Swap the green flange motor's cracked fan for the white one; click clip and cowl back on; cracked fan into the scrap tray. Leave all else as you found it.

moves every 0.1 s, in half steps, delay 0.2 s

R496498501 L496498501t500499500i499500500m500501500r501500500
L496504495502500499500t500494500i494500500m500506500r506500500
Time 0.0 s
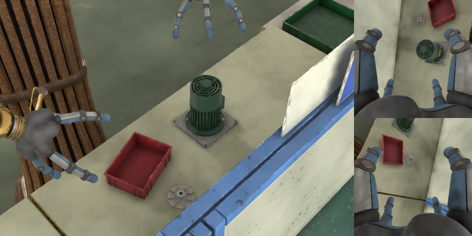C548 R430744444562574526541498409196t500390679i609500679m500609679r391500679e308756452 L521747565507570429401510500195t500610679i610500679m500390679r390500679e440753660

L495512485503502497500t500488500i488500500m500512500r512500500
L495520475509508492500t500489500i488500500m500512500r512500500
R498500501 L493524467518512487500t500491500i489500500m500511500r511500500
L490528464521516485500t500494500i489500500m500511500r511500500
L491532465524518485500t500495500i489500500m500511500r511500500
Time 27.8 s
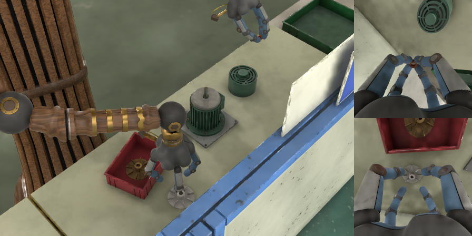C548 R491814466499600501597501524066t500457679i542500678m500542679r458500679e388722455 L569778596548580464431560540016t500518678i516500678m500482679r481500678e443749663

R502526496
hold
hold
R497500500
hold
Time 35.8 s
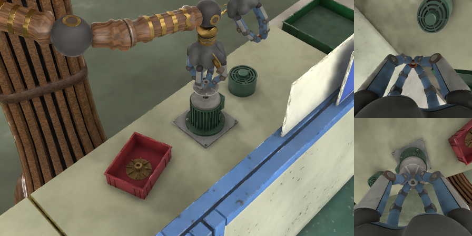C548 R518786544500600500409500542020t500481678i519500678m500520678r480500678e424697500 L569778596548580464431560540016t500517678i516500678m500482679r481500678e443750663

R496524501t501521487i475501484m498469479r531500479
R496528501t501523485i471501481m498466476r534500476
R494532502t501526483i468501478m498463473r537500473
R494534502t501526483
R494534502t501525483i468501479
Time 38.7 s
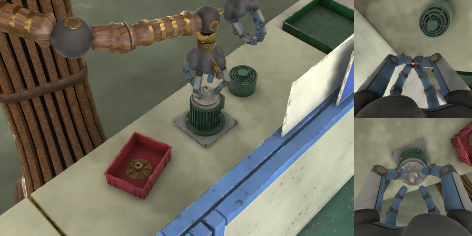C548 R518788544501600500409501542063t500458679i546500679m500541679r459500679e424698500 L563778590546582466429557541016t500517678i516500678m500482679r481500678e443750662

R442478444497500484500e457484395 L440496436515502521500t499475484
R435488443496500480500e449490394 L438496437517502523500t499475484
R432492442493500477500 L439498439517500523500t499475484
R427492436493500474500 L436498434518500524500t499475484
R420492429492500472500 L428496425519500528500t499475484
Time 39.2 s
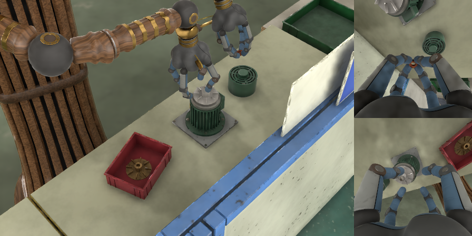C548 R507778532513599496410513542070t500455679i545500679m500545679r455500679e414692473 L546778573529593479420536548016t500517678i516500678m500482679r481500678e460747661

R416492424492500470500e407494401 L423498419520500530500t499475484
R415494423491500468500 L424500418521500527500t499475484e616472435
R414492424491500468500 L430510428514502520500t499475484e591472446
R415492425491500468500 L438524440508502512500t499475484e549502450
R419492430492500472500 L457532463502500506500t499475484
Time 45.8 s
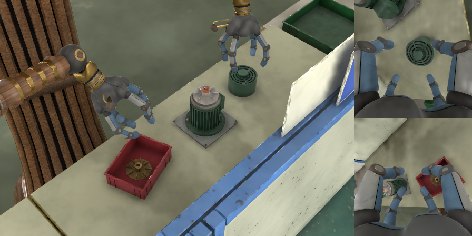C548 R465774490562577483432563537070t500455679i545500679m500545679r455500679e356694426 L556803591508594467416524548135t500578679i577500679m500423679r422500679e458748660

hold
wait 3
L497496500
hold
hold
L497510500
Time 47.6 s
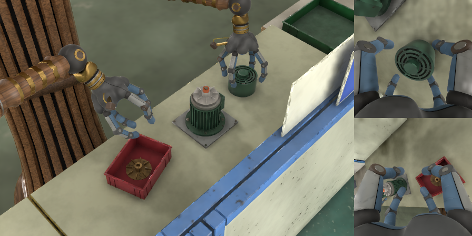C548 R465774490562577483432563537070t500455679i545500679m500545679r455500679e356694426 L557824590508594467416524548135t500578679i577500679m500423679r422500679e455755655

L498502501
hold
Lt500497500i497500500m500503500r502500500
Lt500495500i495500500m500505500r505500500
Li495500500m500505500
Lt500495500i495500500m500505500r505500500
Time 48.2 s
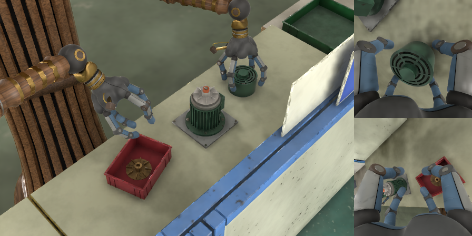C548 R465774490562577483432563537070t500455679i545500679m500545679r455500679e356694426 L557827590508594467416524548135t500577679i577500679m500423679r423500679e455756654

Lt500496500i495500500m500505500r505500500
Lt500495500i495500500m500505500r505500500
Lt500495500i495500500m500505500r505500500
Lt500495500i495500500m500505500r505500500
Lt500495500i495500500m500505500r501500500
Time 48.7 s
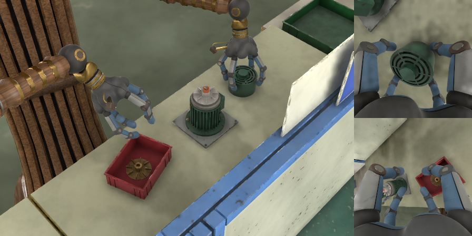C548 R465774490562577483432563537070t500455679i545500679m500545679r455500679e356694426 L557827590508594467416524548121t500570679i570500679m500430679r429500679e455756654

Lt500499500i495500500m500500501
Lt500499500i499500500m500501500r502500500
Lt500488498i485500498m500517497r518500497
Lt500477495i469500493m500533492r534500492
Lt500470492i459500487m500543487r543500487
hold
Lt500471492m500541487
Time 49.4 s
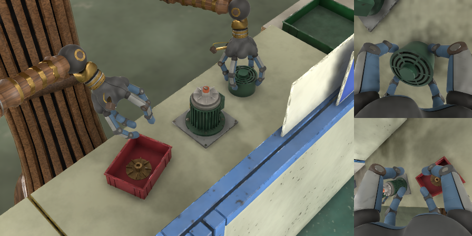C548 R465774490562577483432563537070t500455679i545500679m500545679r455500679e356694426 L557827590508594467416524548109t500564679i563500679m500435679r434500679e455756654

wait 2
L498484501
L498466501
L497442503
L496420501
L496404501
L497396500
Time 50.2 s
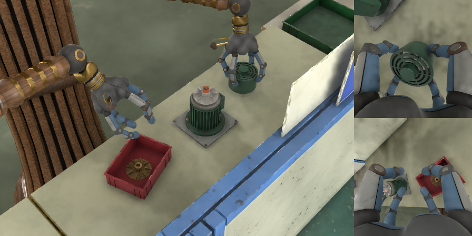C548 R466774491562577483432563537070t500455679i545500679m500545679r455500679e356694426 L557821590508594467416524548108t500564679i562500678m500436678r434500679e455754655

L495394497
L488398489
L478404477
L467410465
L454424450
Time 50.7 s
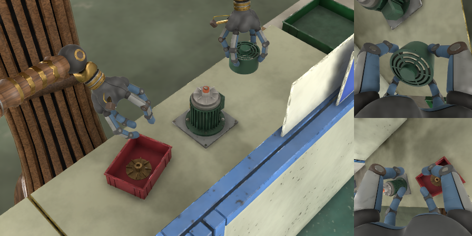C548 R465774491562577483432563537070t500455679i545500679m500545679r455500679e356694426 L556794589508594467416524548108t500564679i562500678m500436678r434500679e459745662

L445442439
L437462430
L433478425
L432490424
L431494422
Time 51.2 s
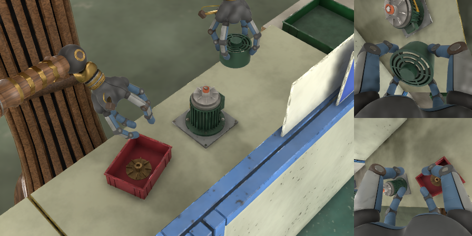C548 R465774490562577483432563537070t500455679i545500679m500545679r455500679e356694426 L543776574508594467416524548108t500564679i562500678m500436678r434500679e463743662

L429496424e511532467
L431500425e513532463
L439506431e514528467
L446514443e509524471
L466522466
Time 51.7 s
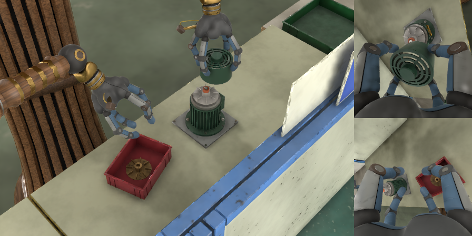C548 R465774490562577483432563537070t500455679i545500679m500545679r455500679e356694426 L525775553508594467416524548108t500564679i562500678m500436678r434500679e465750655

L484524487
L494514500
hold
hold
hold
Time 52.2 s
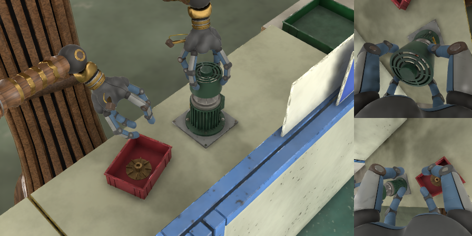C548 R465774490562577483432563537070t500455679i545500679m500545679r455500679e356694426 L518780544508594467416524548108t500564679i562500678m500436678r434500679e464755651

L498510501
L498524501503500500500
L497538500
L496544501
L497538503m499541487
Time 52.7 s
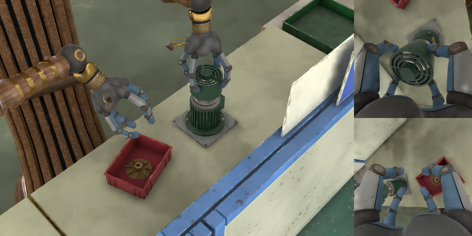C548 R465774490562577483432563537070t500455679i545500679m500545679r455500679e356694426 L518784544508594468416523548108t500564679i562500678m500436678r434500679e464755651

L497526503500500500500
L498520501
L497516500
L496516501
L497516503
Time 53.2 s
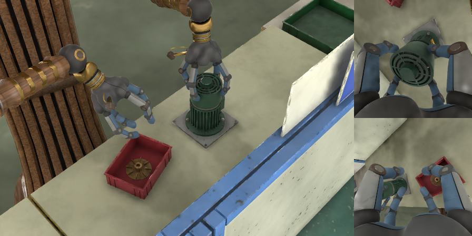C548 R465774491562577483432563537070t500455679i545500679m500545679r455500679e356694426 L518794544507594468416523548108t500564679i562500678m500436678r434500679e459757651

L497518503
L497524503
L498532501m500541488
L500538500
L502538499
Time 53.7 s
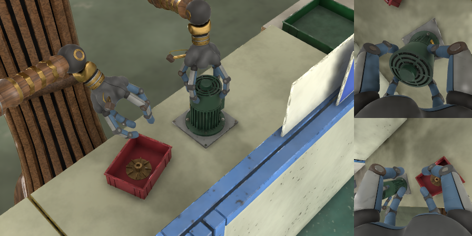C548 R465773491562577483432563537070t500455679i545500679m500545679r455500679e356694426 L518796544508594468416524548108t500562678i562499678m500435678r435499678e457757651

L502534499
L502522499e504500502
L502508499e508498501
L502500499e509498498
L499494498
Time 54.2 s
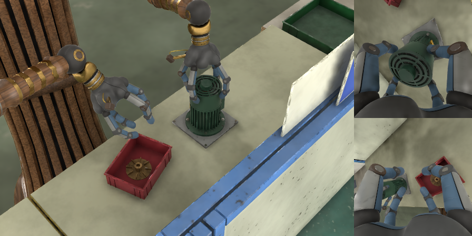C548 R465774491562577483432563537070t500455679i545500679m500545679r455500679e356694426 L517797545508594468415524548108t500561677i563498677m501434678r435497678e457757651

L497492500
hold
Lm500539489r541500488
hold
Lt500478495i470500493m500530493r532500493
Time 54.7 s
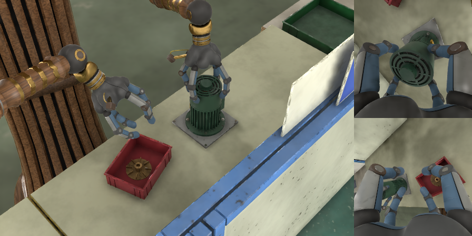C548 R465774490562577483432563537070t500455679i545500679m500545679r455500679e356694426 L518796544507595468415523548108t500563678i563500678m500436678r435500678e458757651

Lt500493499i489500499m500511499r511500499
Lt500501500i501500500m500500501r499500500
Lt500501500i501500500m500499500
Lt500501500i502500500m500498500r499500500
Lt500501500i502500500r499500500
Lt500505500i506500500m500495500r496500500
Lt500511500i511500500m500490500r489500500
Li511500500m500490500r491500500
Lr495500500
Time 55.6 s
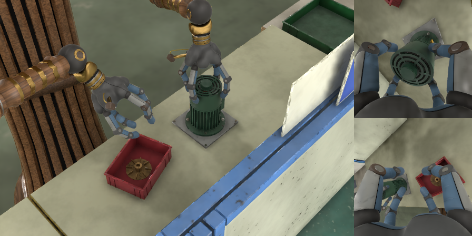C548 R465774490562577483432563537070t500455679i545500679m500545679r455500679e356694426 L518795544507594468416523548116t500568679i567500678m500432679r430500679e458757651

hold
hold
hold
L498486501
L498466501
L497440500
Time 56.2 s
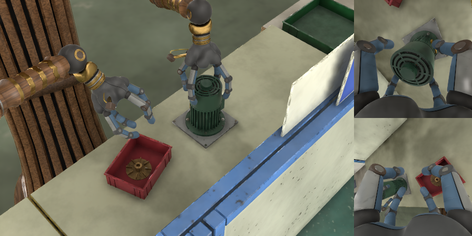C548 R465774490562577483432563537070t500455679i545500679m500545679r455500679e356694426 L518795544507594468416523548135t500578679i577500678m500423679r422500679e458757651

L497418503
L501404507500500497500e551478498
L510404515499498493500
L533424538496496483500
L552450561492496472500
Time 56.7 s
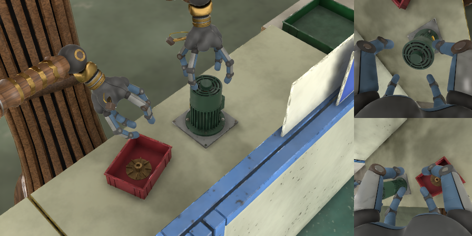C548 R465774490562577483432563537070t500455679i545500679m500545679r455500679e356694426 L519775545509594468416524548135t500578679i577500678m500423679r422500679e466754650

L564466574491496468500
L565472576490494467500
L561476571491494468500
L556480562494496471500
L543486547496498483500
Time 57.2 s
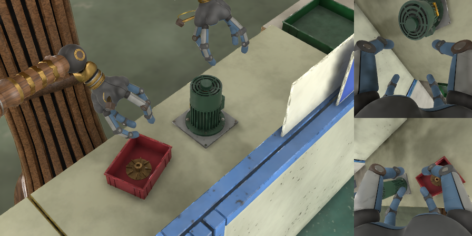C548 R465773491562577483432563537070t500455679i545500679m500545679r455500679e356694426 L535763562534586462423549542136t500578679i577500678m500423679r422500679e455750659

L526490530498498491500
L510494515
hold
L497498503
hold
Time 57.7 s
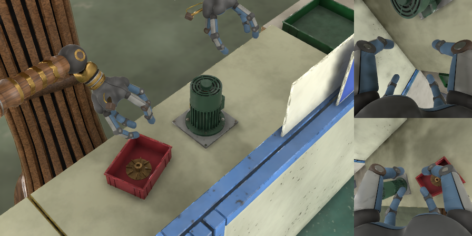C548 R466774490562577483432563537070t500455679i545500679m500545679r455500679e356694426 L544761571544581461429558540136t500578679i577500678m500423679r422500679e445750662

hold
hold
hold
hold
hold
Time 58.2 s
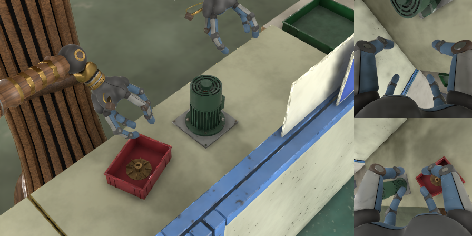C548 R465774490562577483432563537070t500455679i545500679m500545679r455500679e356694426 L544761571544581461429558540136t500578679i577500678m500423679r422500679e445750662

hold
hold
hold
hold
hold
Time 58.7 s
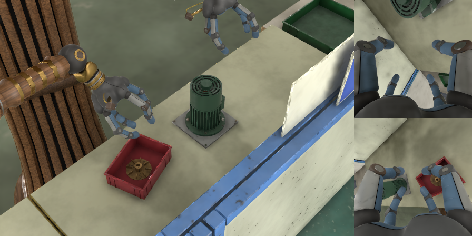C548 R465774490562577483432563537070t500455679i545500679m500545679r455500679e356694426 L544761571544581461429558540136t500578679i577500678m500423679r422500679e445750662

done
